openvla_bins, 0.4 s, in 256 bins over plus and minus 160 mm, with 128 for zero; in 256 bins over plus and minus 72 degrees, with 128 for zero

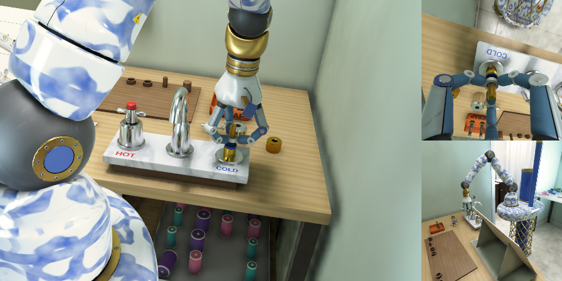R 41 -1 845, -10 84 53, -92 -27 26, 23, tips 0 -20 132, 17 9 132, -17 9 132. Base. Camera 1372, 10 -85 -52

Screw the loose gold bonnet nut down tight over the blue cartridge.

137 92 113 127 129 128 82 128 120 129 136 132 129 120 133 128 128 128 128
